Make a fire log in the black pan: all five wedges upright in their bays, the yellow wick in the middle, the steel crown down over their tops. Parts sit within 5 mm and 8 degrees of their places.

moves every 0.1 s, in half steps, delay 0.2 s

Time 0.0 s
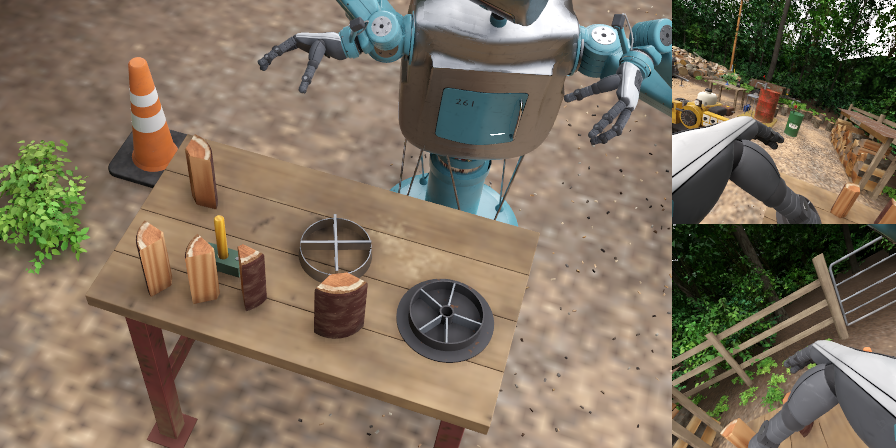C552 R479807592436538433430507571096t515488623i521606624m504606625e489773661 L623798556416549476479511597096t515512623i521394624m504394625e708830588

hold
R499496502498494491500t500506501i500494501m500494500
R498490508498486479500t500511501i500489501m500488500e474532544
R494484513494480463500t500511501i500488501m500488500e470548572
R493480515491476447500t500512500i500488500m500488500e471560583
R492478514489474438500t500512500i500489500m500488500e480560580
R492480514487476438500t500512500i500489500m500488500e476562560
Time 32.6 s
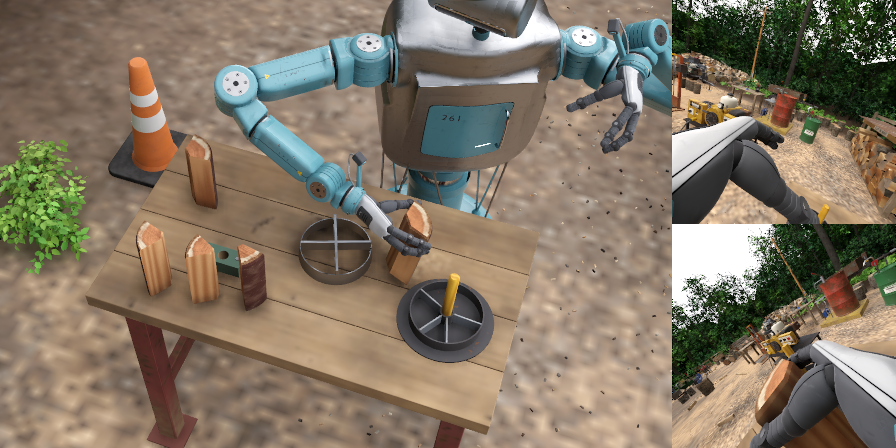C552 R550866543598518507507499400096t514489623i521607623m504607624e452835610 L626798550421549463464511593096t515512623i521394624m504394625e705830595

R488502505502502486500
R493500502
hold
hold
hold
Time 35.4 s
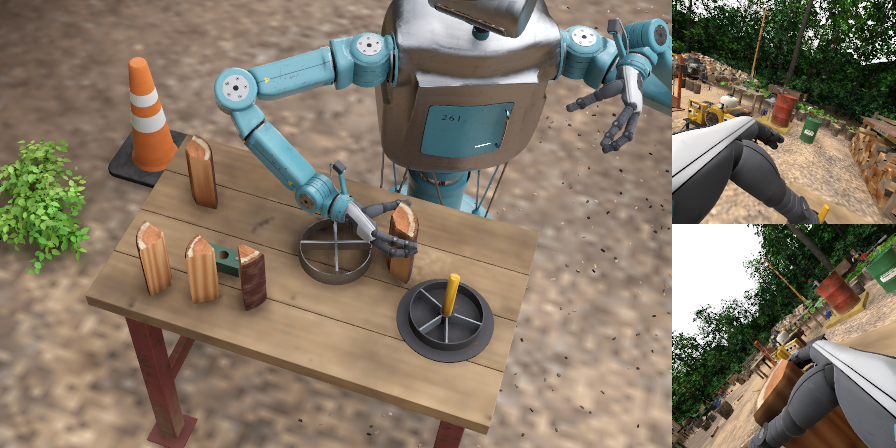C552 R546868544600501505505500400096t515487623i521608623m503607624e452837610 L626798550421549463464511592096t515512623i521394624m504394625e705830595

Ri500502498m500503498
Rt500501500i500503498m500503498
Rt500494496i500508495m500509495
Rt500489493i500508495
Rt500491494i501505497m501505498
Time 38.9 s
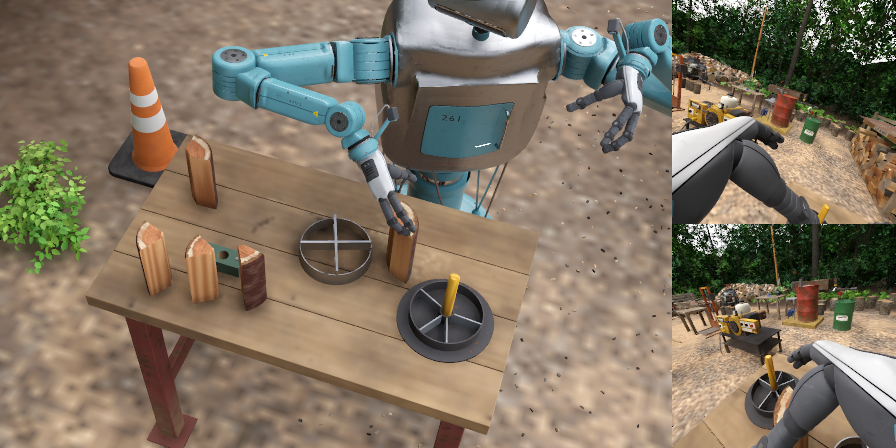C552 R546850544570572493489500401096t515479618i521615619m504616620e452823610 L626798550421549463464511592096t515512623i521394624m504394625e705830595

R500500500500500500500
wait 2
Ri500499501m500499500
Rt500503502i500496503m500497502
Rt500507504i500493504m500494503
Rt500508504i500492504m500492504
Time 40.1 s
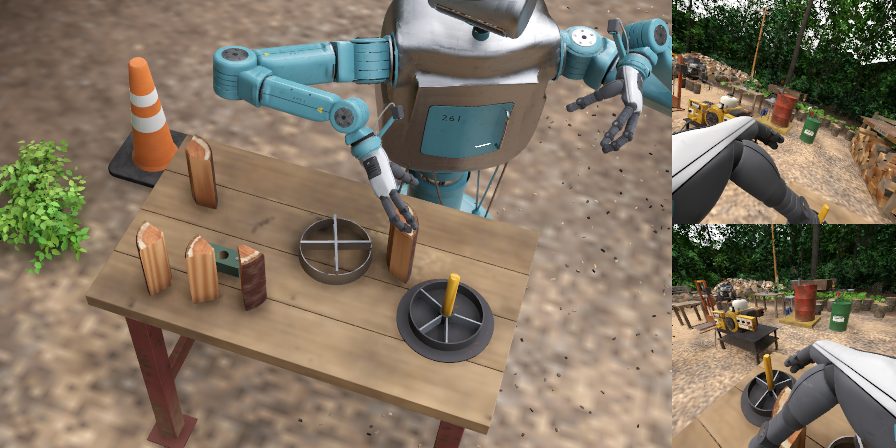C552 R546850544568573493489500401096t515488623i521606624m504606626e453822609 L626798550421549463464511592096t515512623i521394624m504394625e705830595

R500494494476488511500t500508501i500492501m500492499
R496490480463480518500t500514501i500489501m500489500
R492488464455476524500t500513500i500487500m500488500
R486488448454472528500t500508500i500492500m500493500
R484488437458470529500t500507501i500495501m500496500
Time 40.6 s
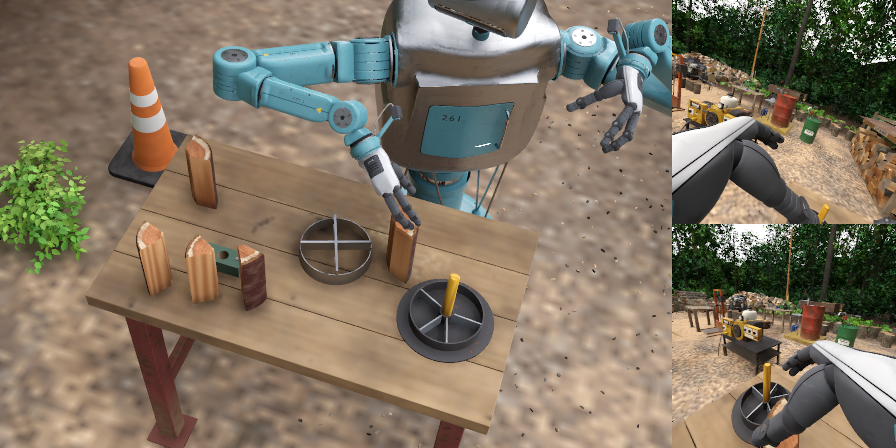C552 R545848538559579480507471405076t515502624i521592625m504594625e452823610 L626798550421549463464511592096t515512623i521394624m504394625e705830595

R482488428461468532500t500503500i500498500e511478478
R480490427462466535500i500499500e512476472
R481490440465466533500t500512499i500493500m500496500e514482473
R483494453469468534500t500500499i500499500m500498500e511488476
R488498471470466537500t500504500i500497500m500498500e510492480
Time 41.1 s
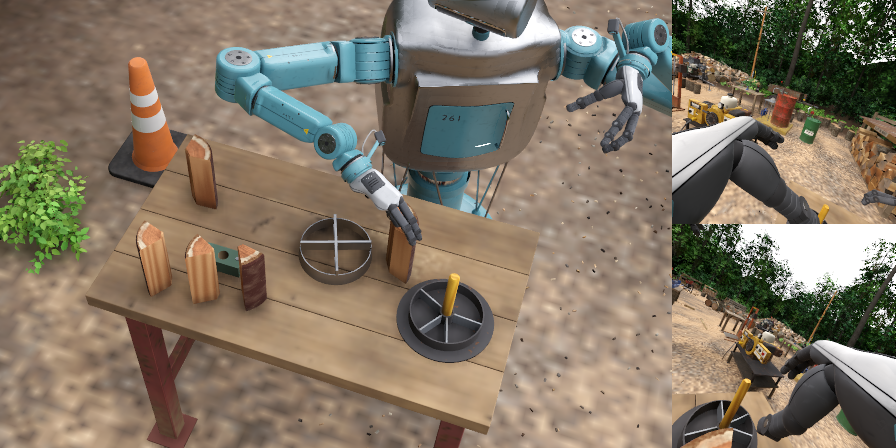C552 R540846521544584469543450425066t515508624i521588626m504591625e455819604 L626798550421549463463511592096t515512623i521394624m504394625e705831595

R494506492472462538500t500494500i500502500m500498500e506498487
R501510517474460538500e501500498
R509510540477458541500
R516510563481458542500
R520514579483458543500
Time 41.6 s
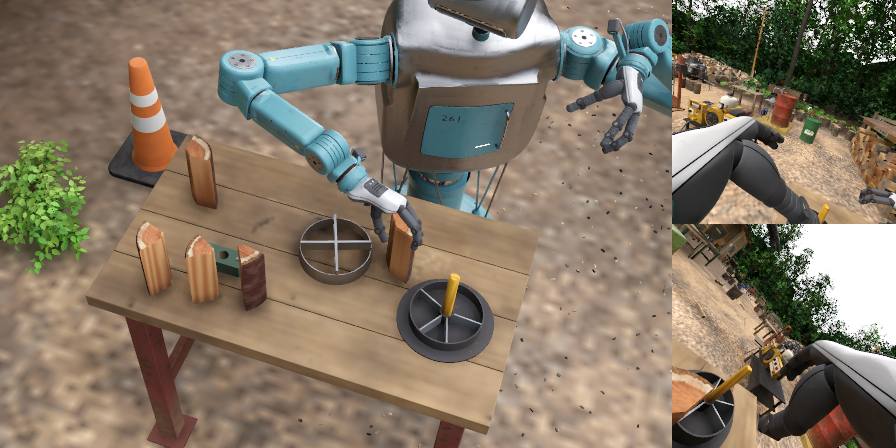C552 R538847521527587459580457459066t515507624i521587626m504588625e456818601 L626798550421549463464511593096t515512623i521394624m504394625e705830595

R521514582487458542500
R520512579490458541500
R518512564494458540500
R513510546497462537500
R509508526500472527500e516470480
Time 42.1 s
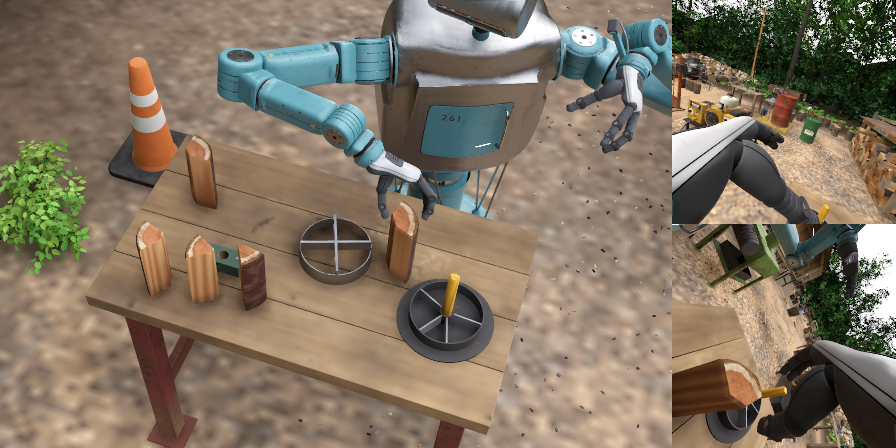C552 R543850541509589455599490499066t515506624i521587626m504588625e457816601 L626798550421549463464511593096t515512623i521394624m504394625e705830595

R505506512501480519500
R501504502501488511500
hold
hold
hold
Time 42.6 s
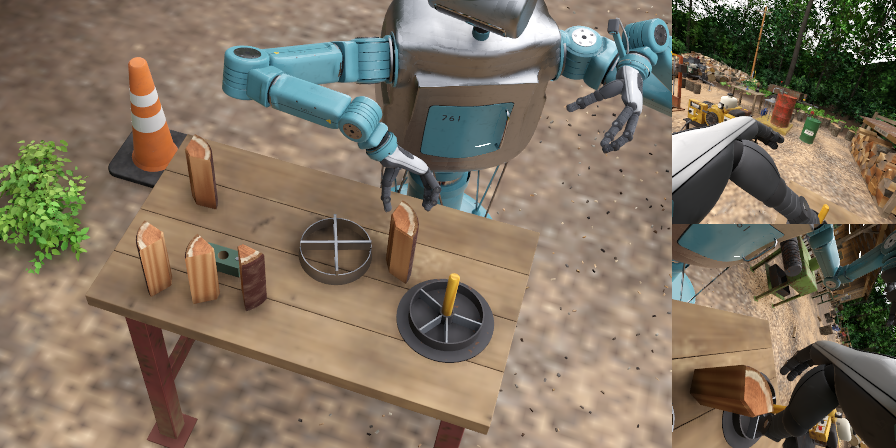C552 R544852545502590456599505516066t515506624i521587626m504588625e460811598 L626798550421549463464511592096t515512623i521394624m504394625e705830595

R500518500500502500500
R498538499
R498546499
R500546500t500504500i500499500m500497500
R500536500t500509500i500494500m500492500
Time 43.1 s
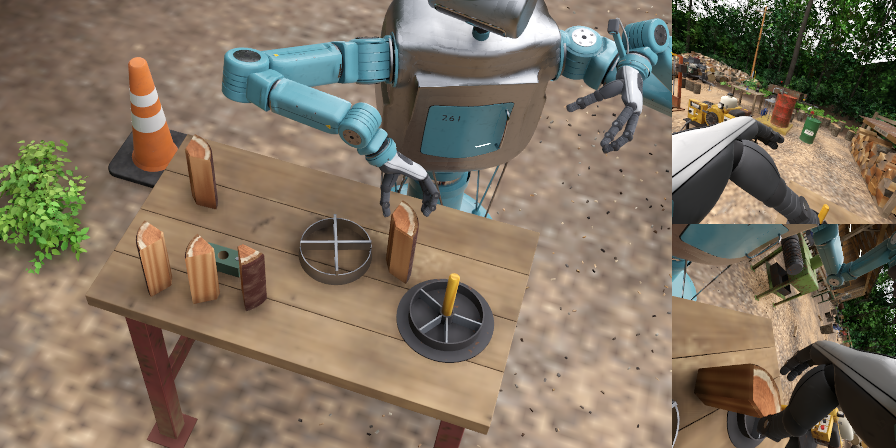C552 R543858545502590456599505515066t515506624i521587626m504588625e459814597 L626798550421549463464511592096t515512623i521394624m504394625e705830595

R500524500t500511500i500490500m500488500
R500512500t500505500i500490500m500495500
R500504500t500503500i500496500
Rt500504500m500498500
Rt501516498i500491499m500494499
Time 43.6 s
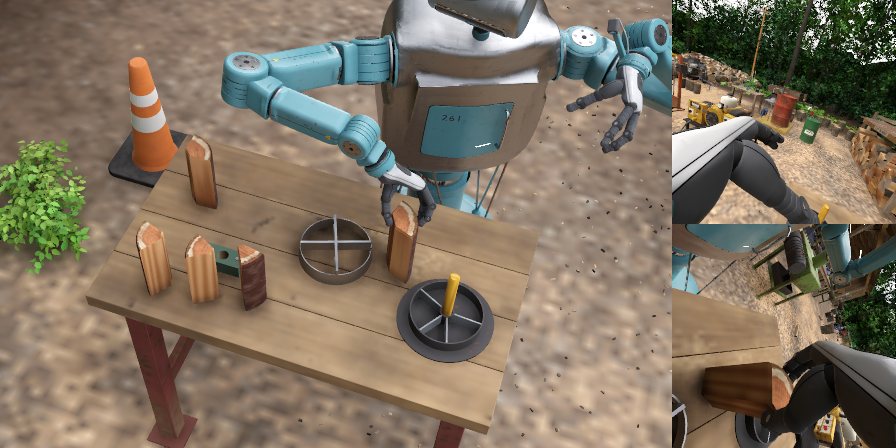C552 R544864545502590456599505515051t515514624i521580626m504580625e459816597 L626798550421549463464511592096t515512623i521394624m504394625e705830595

Rt502526495i500484497m500490498
Rt502528493i500481496m500489497
R500496500t502529493i499480496m500488497
R501478498500498500500
R505456497500496500500t502529493
R525438493498492499500t502528493i500482496e520464483
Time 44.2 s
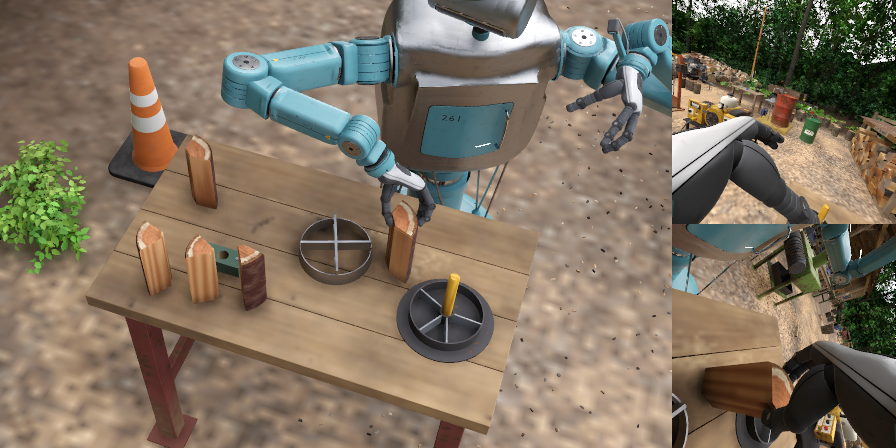C552 R543863545502590456599505516047t516516624i521578625m504578625e459816597 L626798550421549463464511592096t515512623i521394624m504394625e705830595

R548434487498488499500t501526494i500483497m500490498
R571454478500486500500t501524495i500485497
R585482469500486500500t500522495m500491498
R585498459500486500500t500521496i499486498e571472431
R580498449498486499500t500520496i499487498
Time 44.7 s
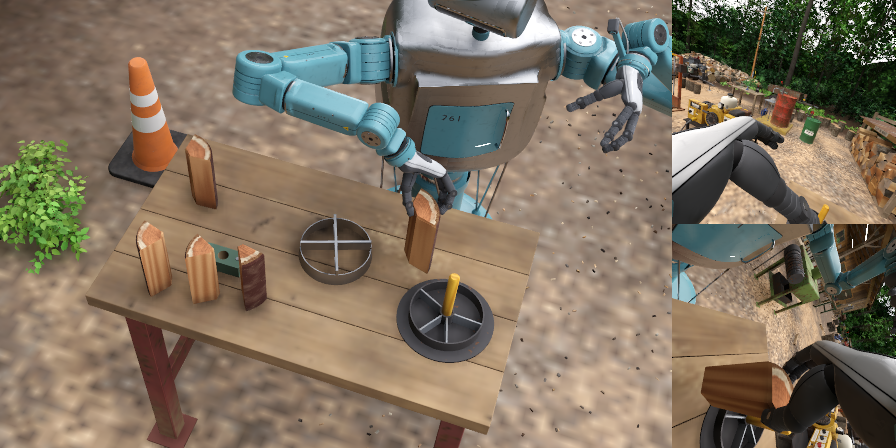C552 R558851540506590457596506526048t516516624i521579625m504578625e470806586 L626798550421549463463511592096t515512623i521394624m504394625e705830595

R574500441499488498500m500492498
R569502437501488498500
R559502436500488500500t500522496i500486498m500491498
R549500442498488499500t500523496i500485498e563514458
R535498454t500524495e550506473
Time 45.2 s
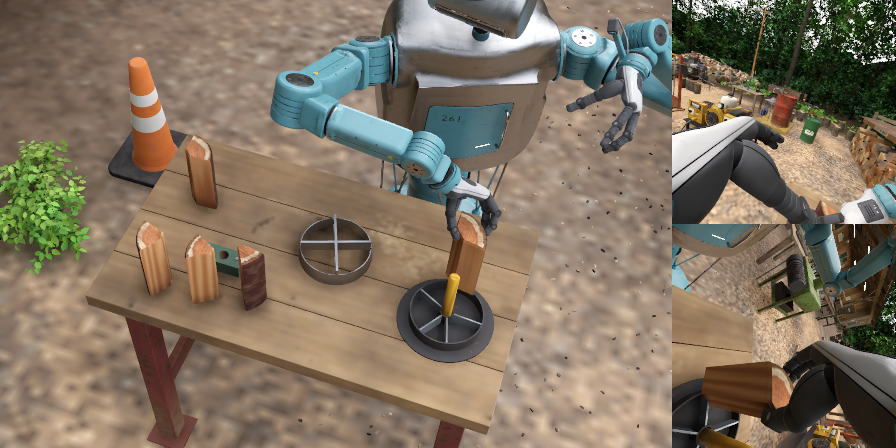C552 R578852524512590458592505538048t516516624i521579625m504578625e490806569 L626798550421549463463511592096t515512623i521394624m504394625e705830595

R522498469498496499500
R511498484
hold
Rt501523496
hold
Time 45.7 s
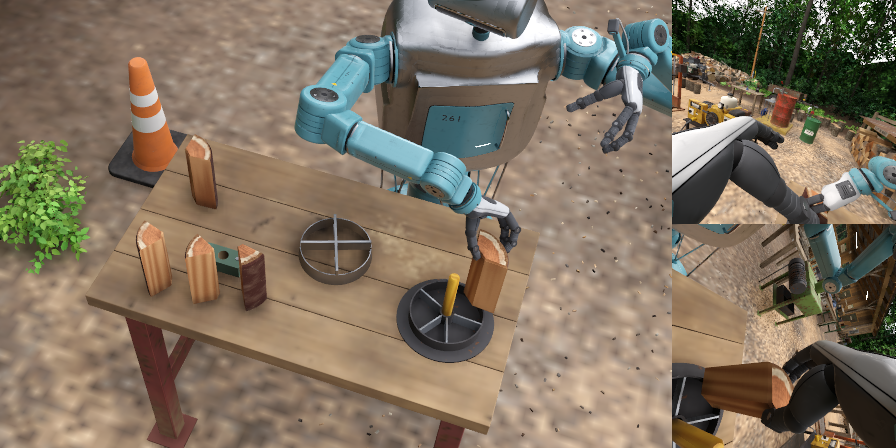C552 R584852517514590458591505542048t515516624i521579626m504578625e498808564 L626798550421549463464511592096t515512623i521394624m504394625e705830595

hold
Rt501522496i499486498m501491498
R492498498
R480498492498502499500
R472502489
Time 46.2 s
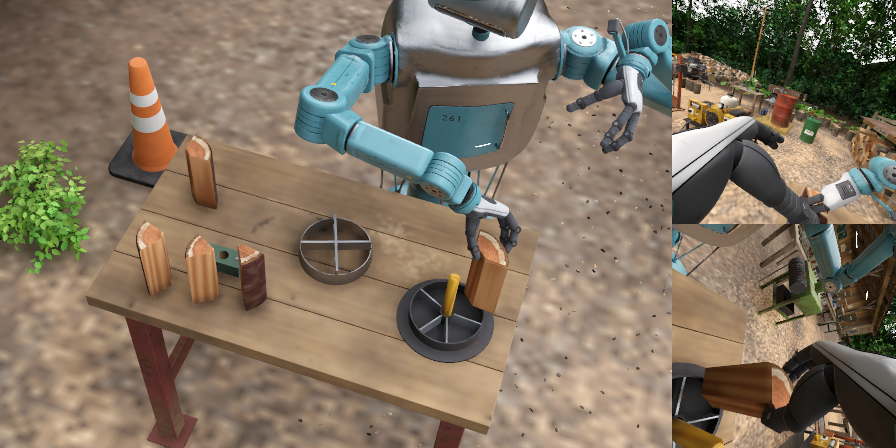C552 R583852516514590458591505541048t515516625i521579626m505578625e498808565 L626798550421549463464511592096t515512623i521394624m504394625e705830595

R474508490
R481514492
R490520497
R496528501
R498534499e496510499
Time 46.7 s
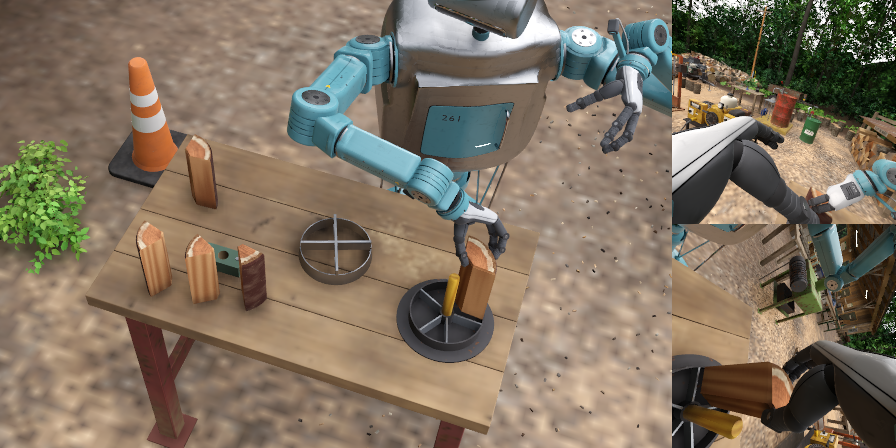C552 R577855514514589457591505541048t515516625i521579626m505578625e494811565 L626798550421549463464511592096t515512623i521394624m504394625e705830595

R500532500e499510498
R499524502e499510498
R499514502e498506499
Re500500500
hold
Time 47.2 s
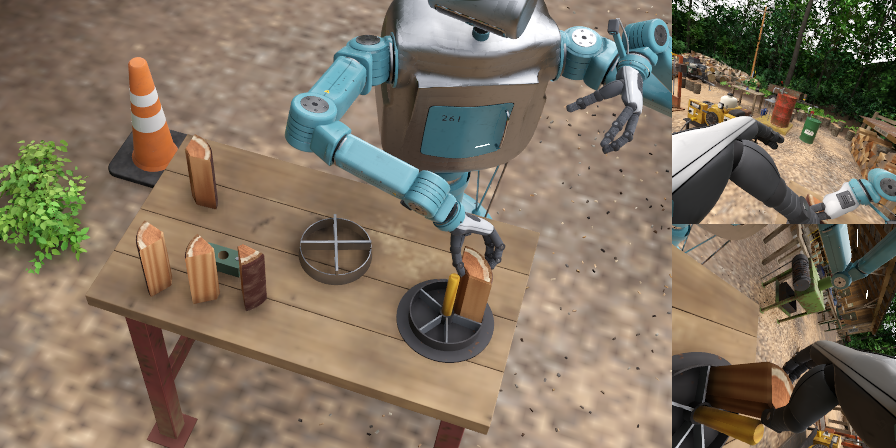C552 R577863514514589457591505541048t515516625i521579626m505578625e493814565 L626798550421549463464511593096t515512623i521394624m504394625e705830595

hold
R500500500t500512498i500493499m500495499
R500498500t501500500i500499500m500499500
Rt500499500i500501500m500501500
Rt500499500i500502500m500502500
Rt500499500i500503500m500503500
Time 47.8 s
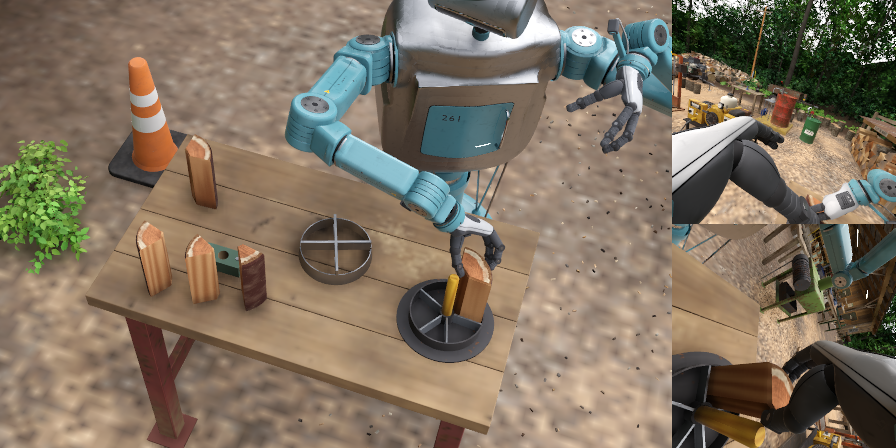C552 R577863514514589457591506541051t516513625i521579626m505579626e493813565 L626798550421549463464511592096t515512623i521394624m504394625e705830595

Rt500498500i500503500m500503500
R500496500t500496500i500503500m500503500
R500474500502502499500t500497500
R494450500502504499500t500496500i500502500m500502500
R461442503501508498500t500495500i500504500m500505500e473474521
R425448507501514498500t500496500e445478538
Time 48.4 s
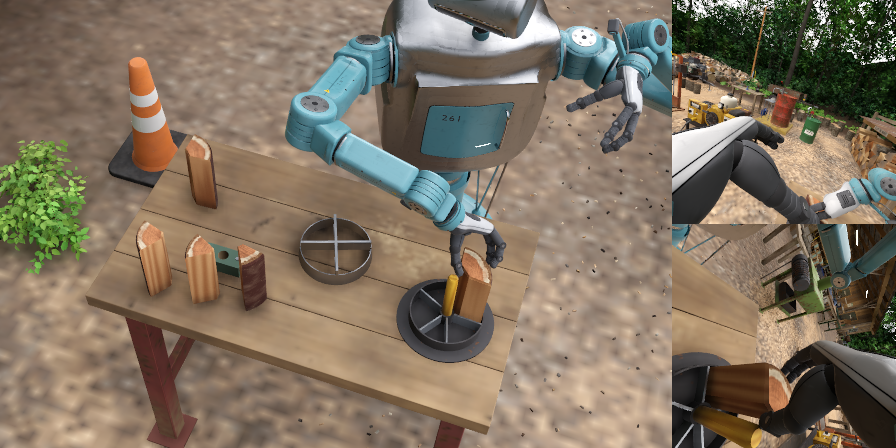C552 R577859514514590458592505540058t516510625i521584626m505583626e493811565 L626798550421549463464511592096t515512623i521394624m504394625e705830595

R399468509503516497500e425496546
R388486510503516497500e423508554
R384498509503516497500e424518557
R383500509505516497500e432518559
R383496509503516497500e438520561
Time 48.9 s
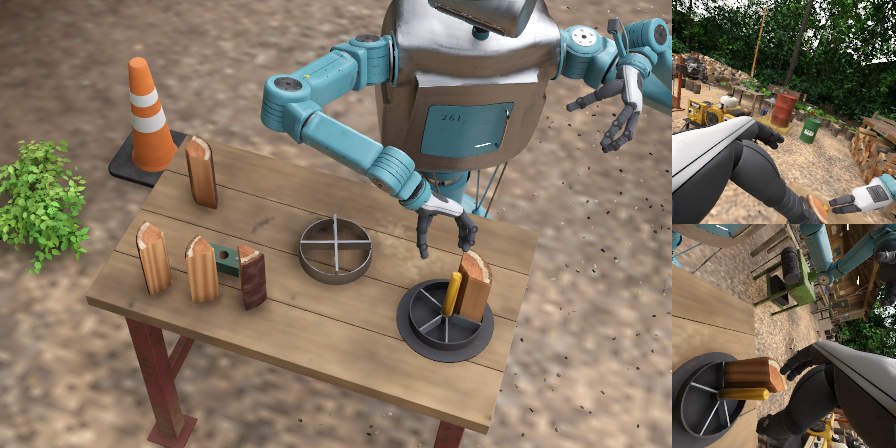C552 R554849516511590457596502528066t516506625i521587626m505588626e474811578 L626798550421549463464511593096t515512623i521394624m504394625e705831595

R384496511503516497500e444524562
R384498509502516499500e453522559
R385498507502518499500e460520555
R384496509502518499500e465522554
R382498510501516496500e470522550
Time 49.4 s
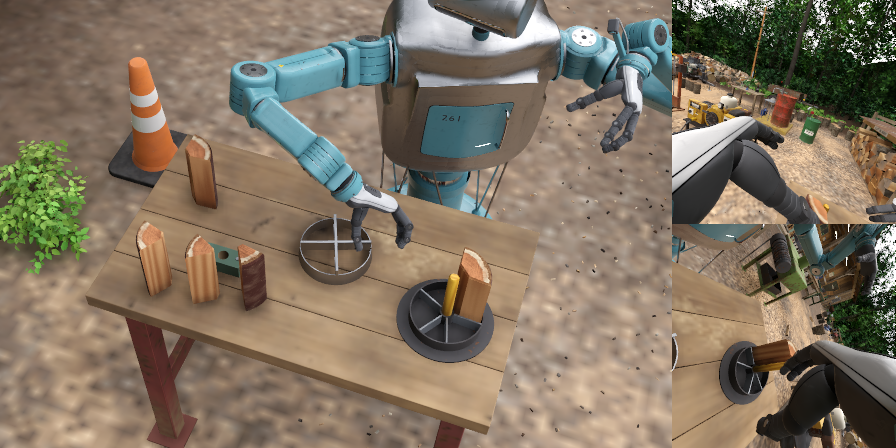C552 R522849518507591458599498513067t516506625i521587626m505588626e460817594 L626798550421549463464511593096t515512623i521394624m504394625e705831595

R383498509501516496500
R384498509501516498500
R384500509501516498500
R383502509501518498500
R383502509501518498500
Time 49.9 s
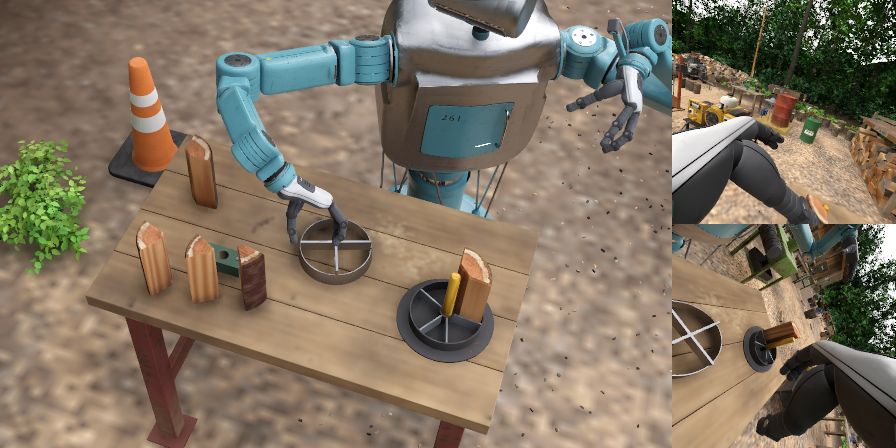C552 R490848521504591458600494497067t516506625i521587626m505588626e454823606 L626798550421549463464511592096t515512623i521394624m504394625e705830595

R384504509501516498500
R384506509501516496500
R386510510501518496500
R395512508501516498500
R408516508500514500500e508488480 Le502500501
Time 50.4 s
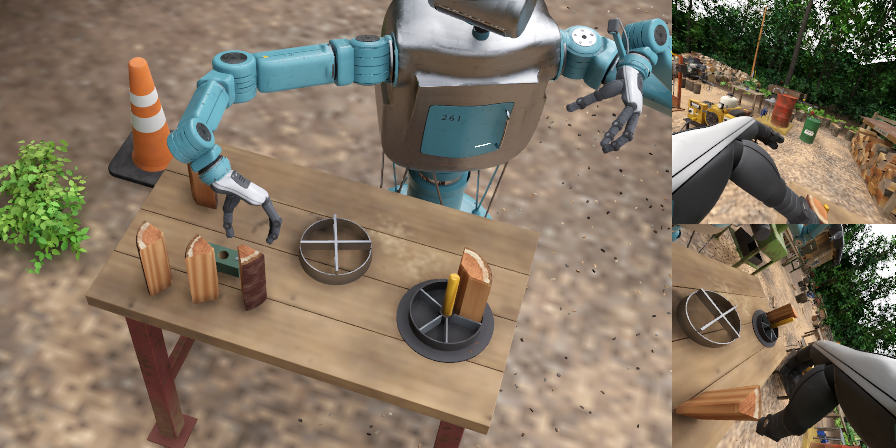C552 R458849523501591458598491482067t516506625i521587626m505588626e453825608 L626798550421549463464511592096t515512623i521394624m504394625e705830595

R432514505500510500500
R453508503500508500500
R477506499
hold
R500500500
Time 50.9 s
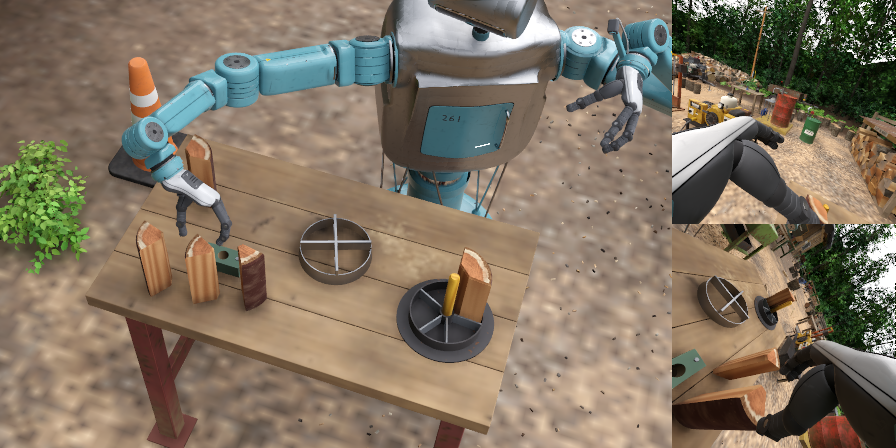C552 R438853525498591458595489472067t516506625i521587626m505588626e454823604 L626798550421549463464511592096t515512623i521394624m504394625e705830595

hold
hold
hold
hold
hold
hold
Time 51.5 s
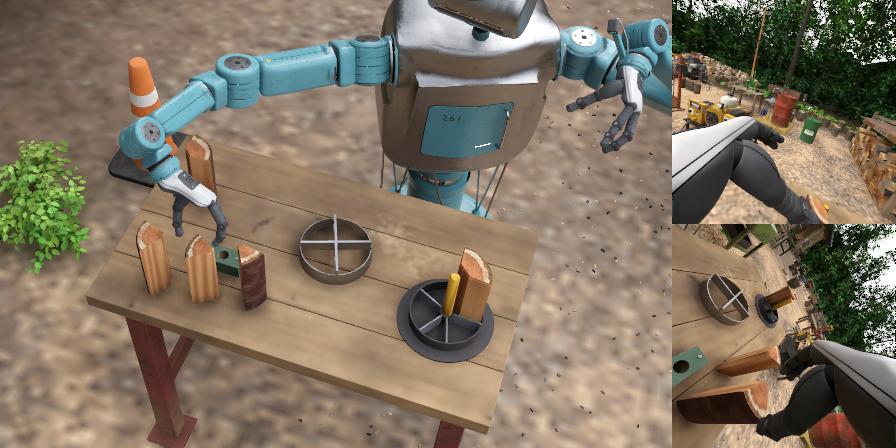C552 R438853525498591459595489472067t516506625i521587626m505588626e454823604 L626798550421549463464511592096t515512623i521394624m504394625e705830595

hold
R499518498
R499538498500498500500
R498548499
R500546500t500502500i500499500m499497500
R500536500t500508500i500493500m499492500
R500524500t500511500i500489500m500488500
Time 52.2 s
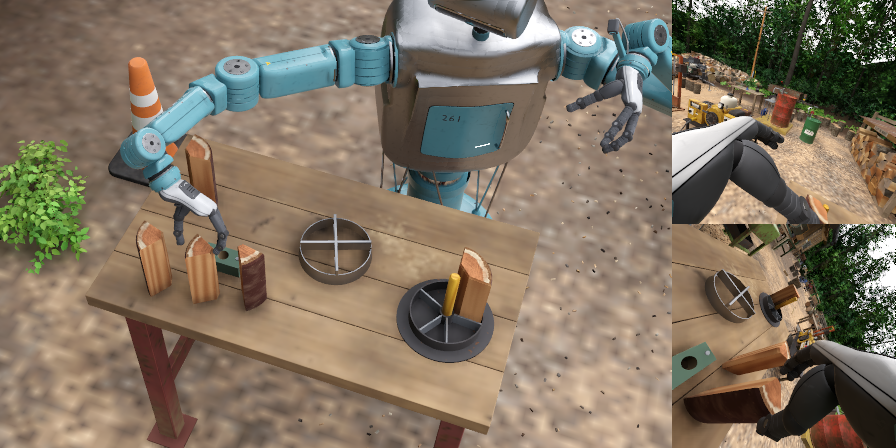C552 R438862524498591459596489473066t516506625i521587626m504587626e454826604 L626798550421549463464511593096t515512623i521394624m504394625e705830595

R500512500t500501500i500498500m500500499
Rt500506499i500497499m500498499
Rt501517498i499492499m500495499
Rt502529494i499482497m500489498
Rm500489498
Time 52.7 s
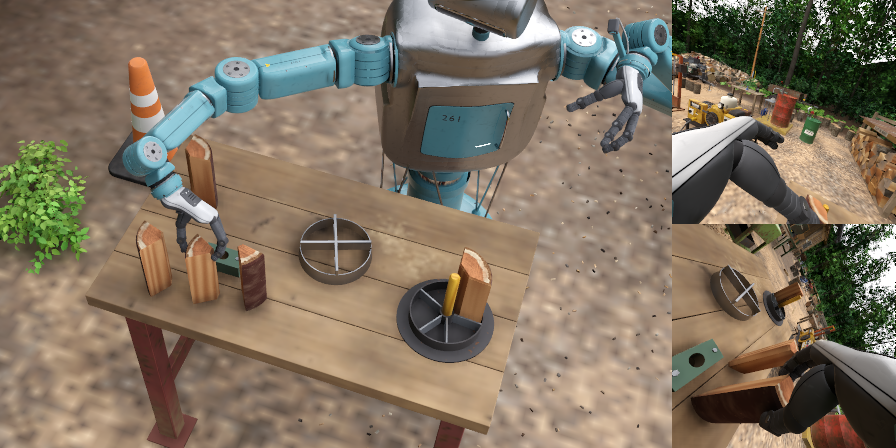C552 R438865524498591459596489473051t516515624i521580625m504581625e454827605 L626798550421549463464511592096t515512623i521394624m504394625e705830595

Rt502528493i499480496m500487497
R500496500
R500474500500504500500t501528493
R501446502500508500500
R514424517500514500500
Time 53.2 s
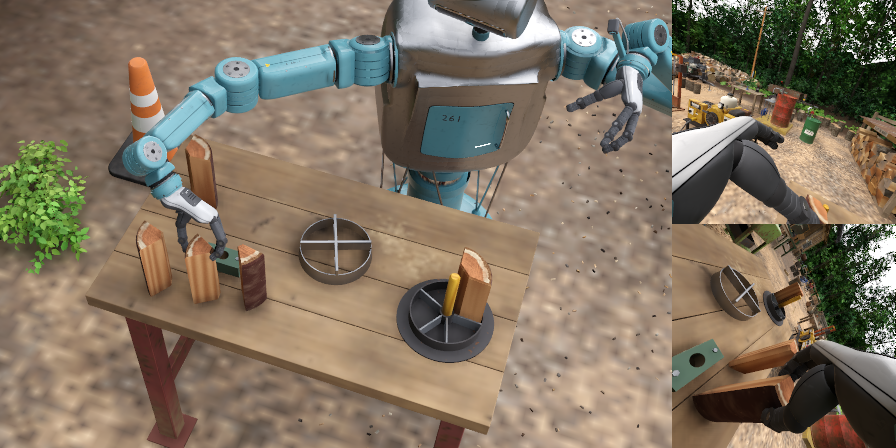C552 R438863524498591459595490472048t516516624i521578625m503579625e454826605 L625798550421549463464511593096t515512623i521394624m504394625e705830595

R525418535500520500500t500527494i500483497m501489498
R539440558498522499500t500526494
R553472572498522499500t500524495i500485498m501490498
R572492574500522500500t500523495e494558596
R589498566500522500500t500522496i500486498e501554580
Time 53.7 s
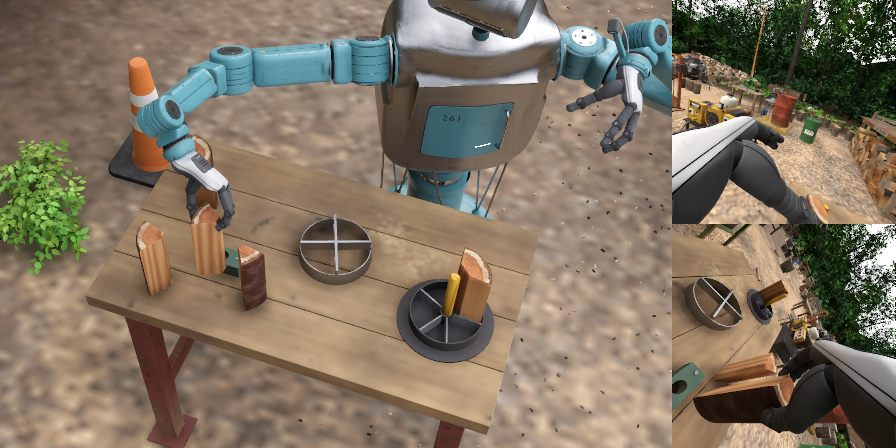C552 R445848536490591459589490455048t516515624i521578625m504579625e449832624 L626798550421549463464511593096t515512623i521394624m504394625e705830595

R600500549501520498500t500521496m500491498e505544558
R607500532501520498500i499487498
R613500513501522498500
R615500499501522498500t500523496i499486498m501490498
R614498488501522498500t501525495i500485498
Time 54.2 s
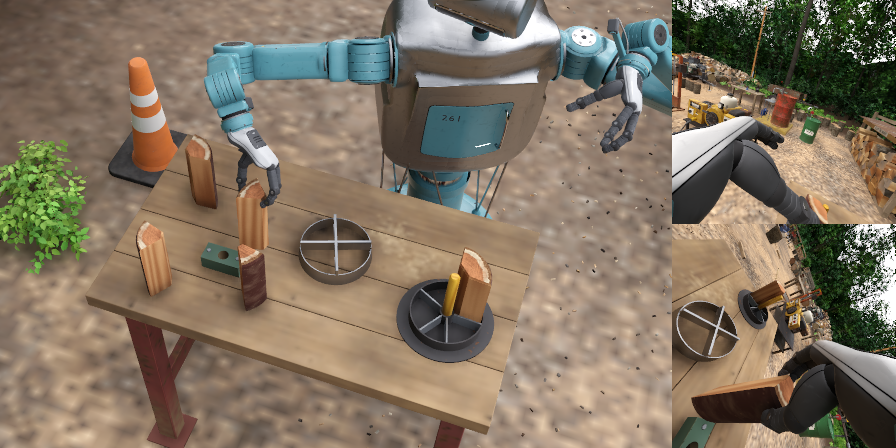C552 R471848547481591462577490437049t515515624i521578625m504579625e450841639 L626798550421549463464511593096t515512623i521394624m504394625e705830595

R611500479501522498500
R610500475501522498500
R611500473501522498500
R611498473501524498500
R611498473499524498500e531434384
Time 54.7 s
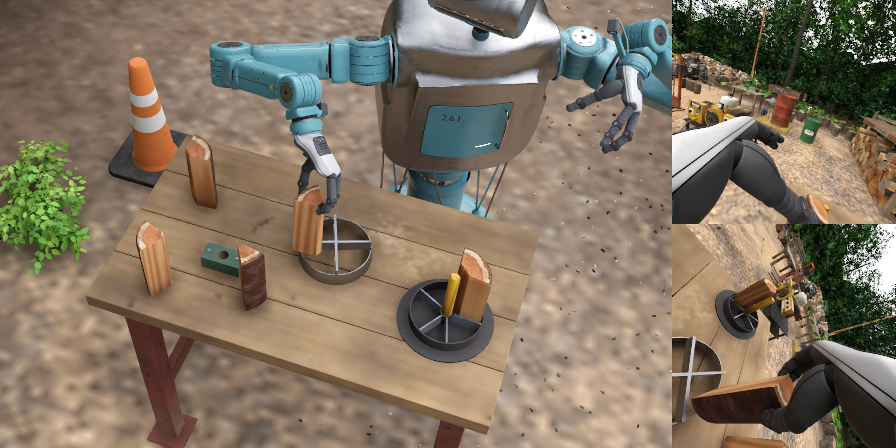C552 R501848542473591467563491423048t515515624i522578626m504579625e449830623 L626798550421549463463511592096t515512623i521394624m504394625e705830595

R609498472499522498500e549426379
R609498472498522499500
R609500472500524500500t501524495i499486497
R609498472501524498500
R611498473501522498500e615444401
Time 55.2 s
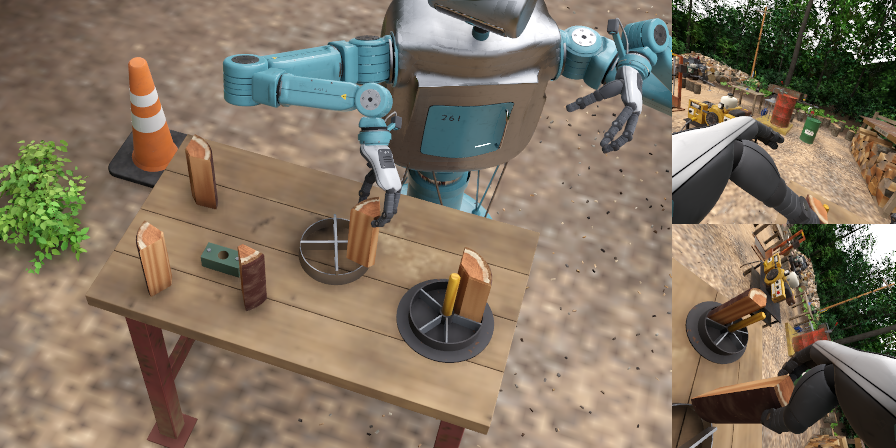C552 R530848535467591474544490411048t515515624i522578626m504579625e465811589 L626798550421549463463511592096t515512623i521394624m504394625e705830595

R609500472498522499500
R602504474498522499500t501525495m500490498
R590514477500518500500
R565520484500512500500
R538522491498508499500
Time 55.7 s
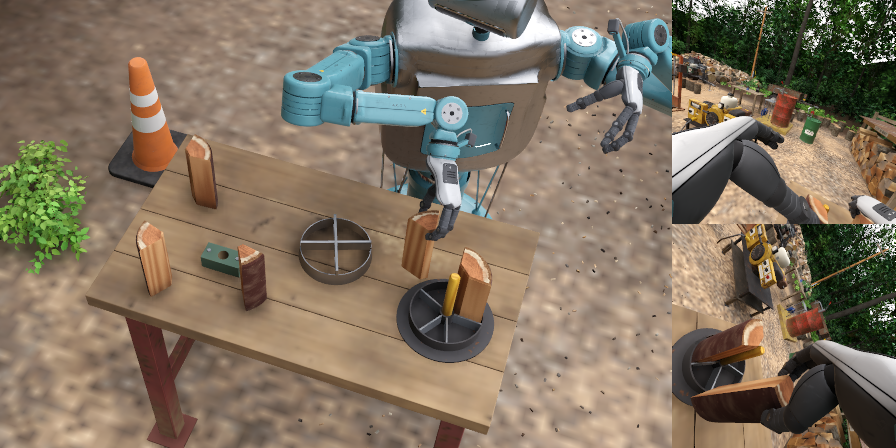C552 R558849528463591481525490404048t515515624i522578625m504579625e497802567 L626798550421549463463511592096t515512623i521394624m504394625e705830595

R518516497
hold
hold
hold
R500498500
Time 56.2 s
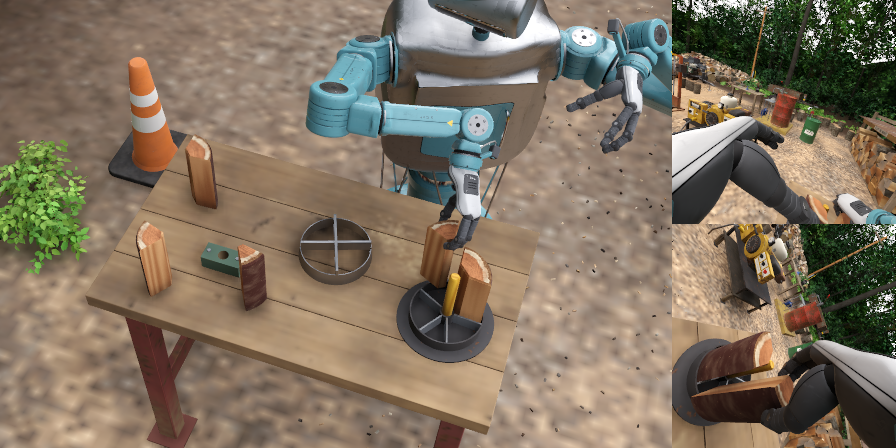C552 R563853527462591482521489403048t515515624i522578625m504579625e503803564 L626798550421549463464511592096t515512623i521394624m504394625e705830595

hold
R504500487502502501500
R507502471502504501500
R508506467502504501500e516502494
R507512475e512502495
R505518485
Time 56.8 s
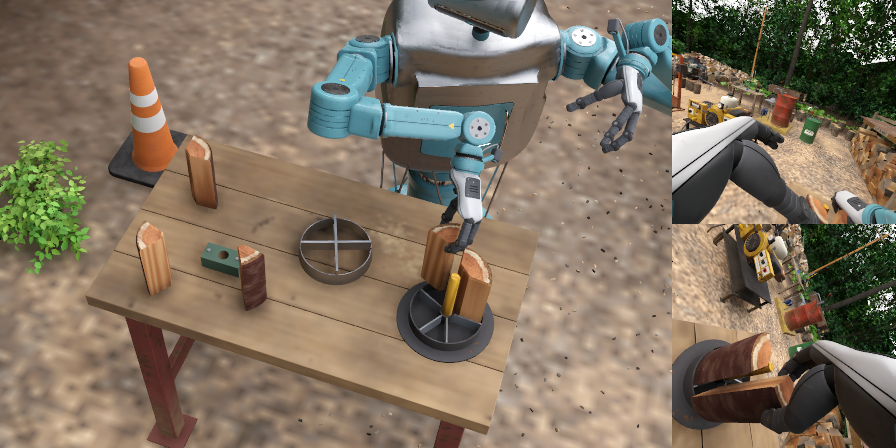C552 R564853523462591483519490402048t515515624i522578625m504579625e505804563 L626798550421549463463511592096t515512623i521394624m504394625e705830595

R502524492
R501530496
R500534500
R499532502
R499524502
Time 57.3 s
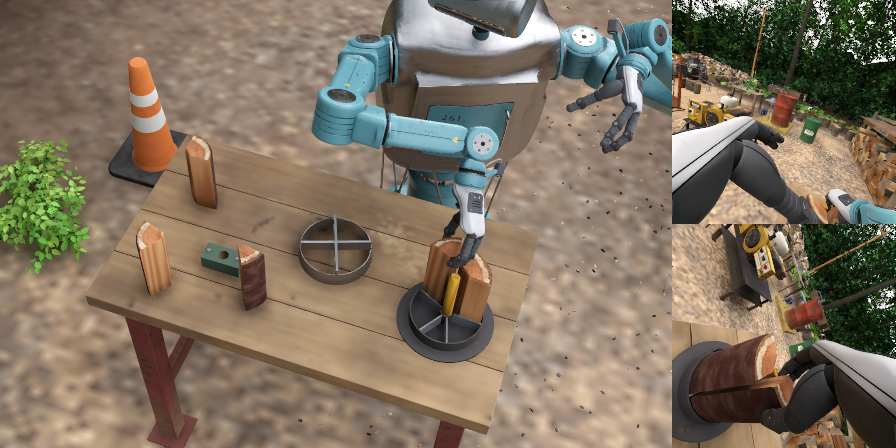C552 R565860520462591484519491402048t515515624i522578625m504579625e507808562 L626798550421549463464511592096t515512623i521394624m504394625e705830595

R500512500
Rt502525495
hold
hold
Rt501516498i500491499m500494499
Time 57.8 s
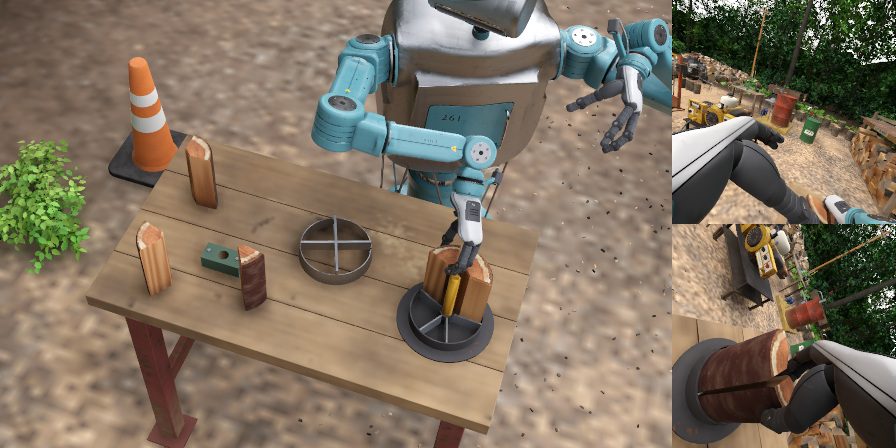C552 R565864520462591484519491402048t516515625i521578625m504579625e507810561 L626798550421549463464511592096t515512623i521394624m504394625e705830595

Rt500503500i500499500m500499500
Rt500499500i500501500m500501500
Rt500499500i500502500m500502500
Rt500499500i500502500m500502500
Rt500498500i500502500m500503500
Rt499496500i500504500m500503500
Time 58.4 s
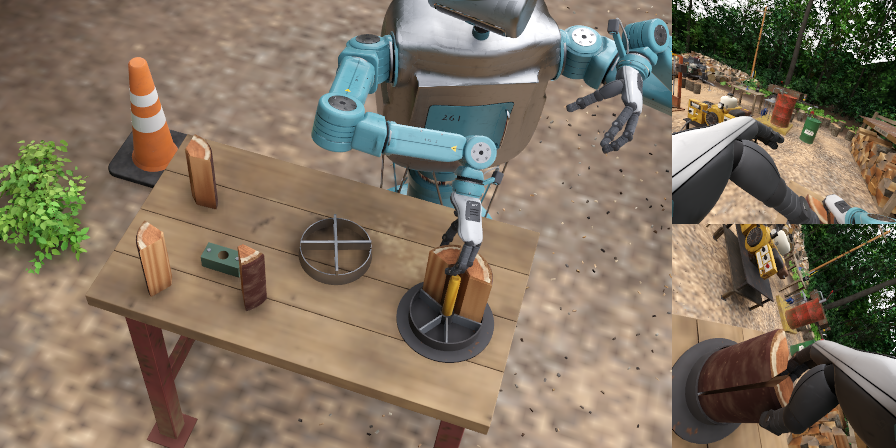C552 R565864520462591484519491402054t516512625i521580625m504581625e507809561 L626798550421549463464511592096t515512623i521394624m504394625e705830595

R500496500t500497500m500502500
R500472500498502499500i500503500
R493448502494506498500t500497500i500505500m500503500
R461440505488516492500t500496500m500504500e469468520 Le502500501
R425446507483526488500i500503500e441472530
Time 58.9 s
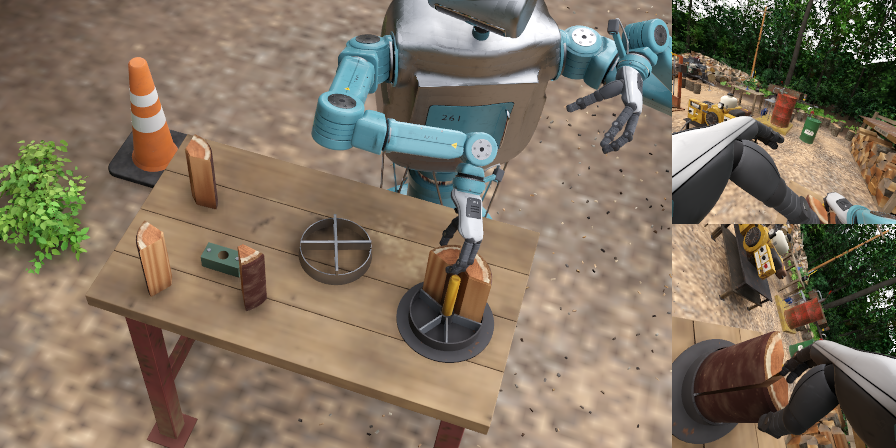C552 R564858520462591483517489402060t516509625i521585625m504584625e506807562 L626798550421549463464511592096t515512623i521394624m504394625e705830595

R397466509479532485500t500499500
R384486511480534484500
R380496510480534484500
R380496510482532484500e410518556
R382494510482532484500
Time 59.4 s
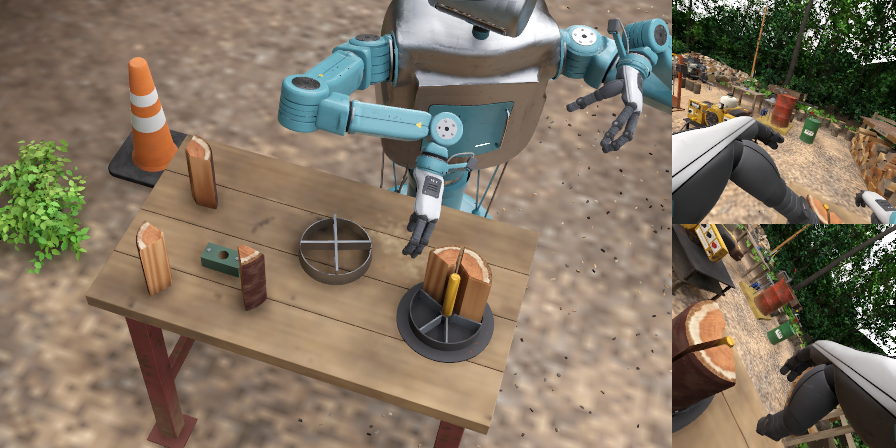C552 R538850522469592476487471405066t515506625i521588625m504587625e484807572 L626798550421549463464511593096t515512623i521394624m504394625e705830596

R382494510482534482500
R380494510485534481500
R380494510487532481500
R382496510487532481500
R380496510487534481500e452534582
